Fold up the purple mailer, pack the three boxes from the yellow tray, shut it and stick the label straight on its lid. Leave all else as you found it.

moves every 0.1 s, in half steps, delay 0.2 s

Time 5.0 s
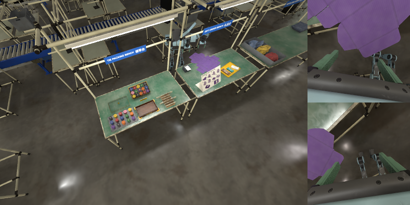C559 R639894768501600500400501497110e562851774 L716896799500600501400500498110e753842867

hold
B498500505
B494499516
B489497532
B484495547
B480494559
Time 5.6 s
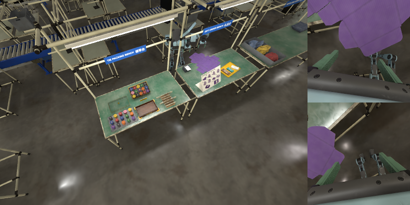C559 R641894769501600500400501495110e564851774 L717896802500600501400500496110e753842870

B478494568
B477493571
B477493570
B478494566
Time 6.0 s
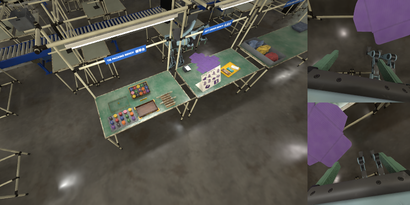C559 R657894786501600500403501476110e579851775 L726896832500600501403500477110e749842901

B480495557
B485496544
B490497530
B496498514
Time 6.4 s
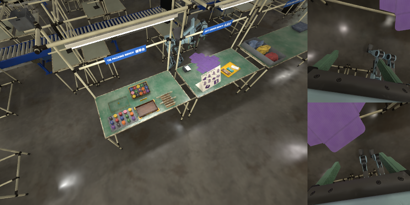C559 R670893804501600500409501459110e596851779 L729896862500600501409500459110e738842936

hold
hold
hold
hold
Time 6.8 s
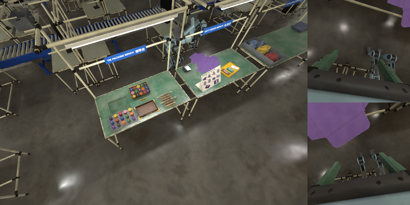C559 R672894807501600500411501455110e600851780 L729896868500600501410500456110e734842945

hold
R500494500e503506498 L500494500
R500482500e507510496 L500482500e503488501
R500468500e508504498 L500468500e504478502
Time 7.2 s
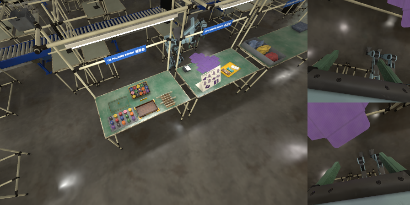C559 R672893807501600500411501455110e600851780 L729896868500600501410500456110e734842945

R500456500499500498500e510496501 L500458500e503470501
R500448500e510488506 L498450501e501464502
R500454500e508482507 L498454501e501464502
R500462500e506478506 L500462500497500499500e501466502
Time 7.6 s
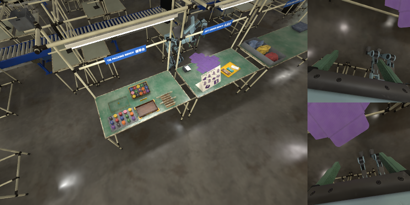C559 R672885807501600500411501455110e601851780 L729888868500600501410500456110e734838945

R500460500e506476506 L502460499e501464502
R500458500e506474506 L500458500500500500500e502460499
R500456500498500501500e507472508 L500456500e502458499
R500458500e504472507 L500458500e502458499
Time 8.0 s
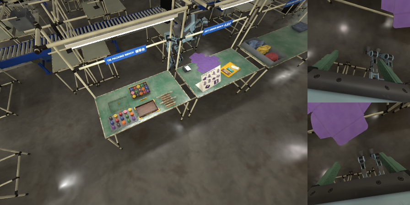C559 R672877807501600500411501455110e603847781 L729880868500600500410500456110e734830945

R501456502e504472507 L500456500e500458500
R500462500e501476506 L500460500e500460500
R500464500e504478507 L500462500e502460499
R500466500e502480508 L500466500e504460500
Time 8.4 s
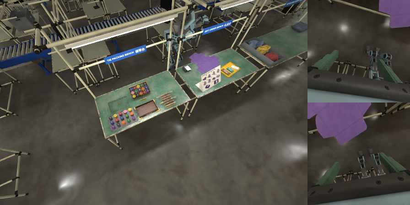C559 R672868808501600499411500455110e604841783 L729870868500600500410500456110e734821945

R502474499502500499500e502486508 L502474499e506462499
R502490499e505504504 L502490499501500502500e505478497
R501502497e505514501 L499500498e502496496
hold
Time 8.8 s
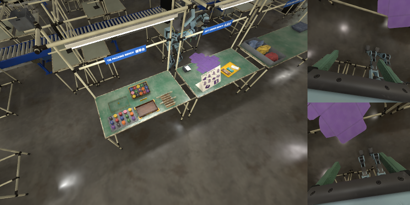C559 R672860807501600500411501455110e604837784 L729863868500600500410500456110e735812945

L500496500
hold
R498500501500500500470 L501500502500500500470
R475516477513510490500 L514502508494492501500
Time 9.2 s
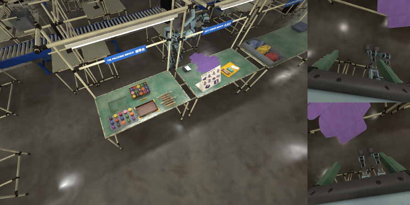C559 R672861807501600500411501455110e605839784 L729863868499600501410500456110e735812945

R442534446532526475500 L530506517485484502500e493540545
R412550430531542478500e353566427 L537512520480480505500e479538560
R393560434517554490500e341524443 L536516519476478507500
R390566436498562504500e355506463 L539526519471476510500
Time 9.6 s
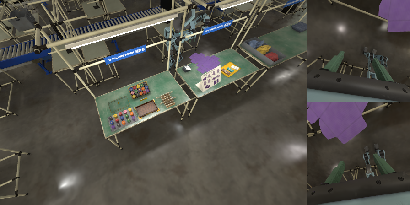C559 R667864802510599510408513464080e595846778 L732864870498600495413496451080e735817949

R394568431481564511500e379510481 L540534518466474513500
R399568419466562513500e401506492 L538550502459474517500
R400564410456558511500e407484498 L531564478450474521500
R397560404447546512500e414482503 L518576443449480524500
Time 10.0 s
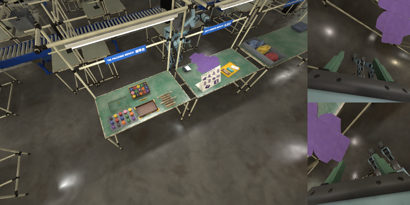C559 R641880785515599500402515511080e564851769 L741870874493595469426475438080e726821963

R397552404441532513500e423494507 L504578410454486524500
R395550408441512518500e424508511 L485576384465494520500
R392550412447492523500e418514517 L469568373479502512500
R390552424456472532500e408516525 L449562377497510502500
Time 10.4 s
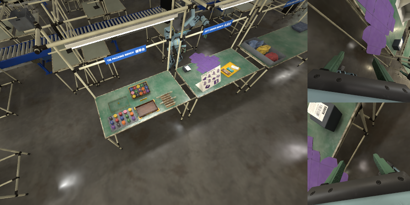C559 R619893765501591459408517535080e545849769 L744886860485576437441442444080e726829967

R387556440468460537500e398514535 L432562385511514496500
R419540463479468528500e423508530 L420564400524516489500
R466516485 L416570417531514482500
L423572433534508471500
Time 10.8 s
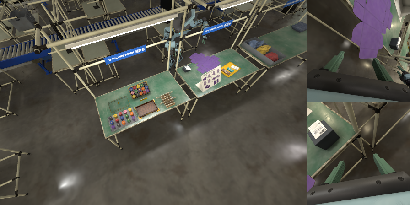C559 R598903751494576435401505514080e526852775 L735898837479575437439440449080e743842947

R502500499501500502500 L436570444535498460500e515588344
R500500500 L467546454525482447500
L509512463510466437500
L545472474494454432500
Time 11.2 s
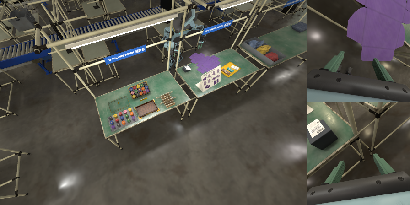C559 R594905749494573432400499508080e521852776 L717915821497592461425472440080e751864916

L571436483477448430500
L561438493477460447500
L530468499488480475500
hold
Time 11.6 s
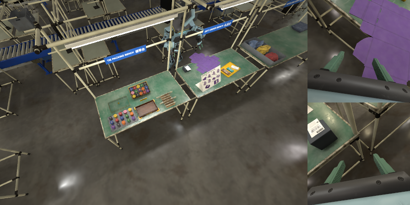C559 R594905749494573432400499508080e522852776 L727908815551577463442499418080e749871895

hold
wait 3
L502502499
hold
hold
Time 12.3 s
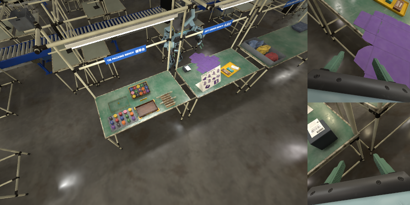C559 R594905749494573432400499508080e522852776 L729906815558573463446500416080e748871893

hold
Le498510501
Le490532503
Le484552504
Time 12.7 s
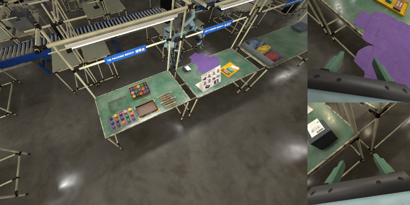C559 R594905749494573432400499508080e522852776 L729906815558573463446500416080e748871893

Le480556505
L501502502e475558505
Le472558504
Le469560502
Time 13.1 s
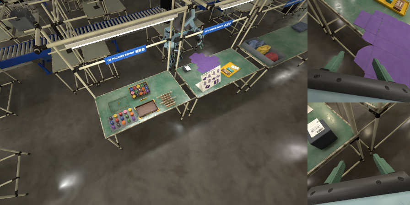C559 R594905749494573432400499508080e522852776 L729906815558573463446500416080e745880894

Le465560499
L500502500e461560499
L501502502e455560498
Le451558495
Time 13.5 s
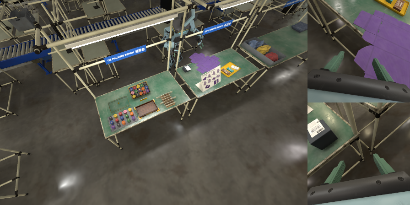C559 R594905749494573432400499508080e522852776 L729906815558573463446500416080e739893894

L500500500500500500500e449554492
L500502500e457542492
Le475524496
hold
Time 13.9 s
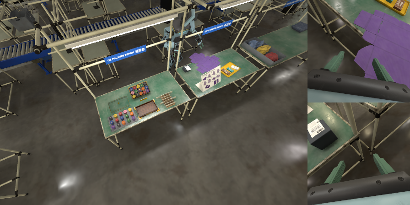C559 R594905749494573432400499508080e522852776 L729906815557573463446500416080e729905893

hold
hold
Re499516503
Re492538507
Re492550509
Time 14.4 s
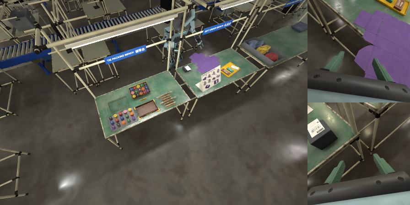C559 R594905749494573432400499508080e522852776 L729906815558573463446500416080e725908893

Re494552510
Re497550511
R502500499e500550512
Re501550513
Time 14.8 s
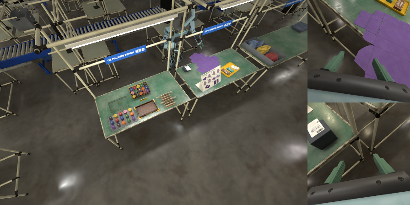C559 R594905749494573432400499508080e520861778 L729906815558573463446500416080e725908893

R500500500e502552515
Re503552517
Re505554518
Re508554518
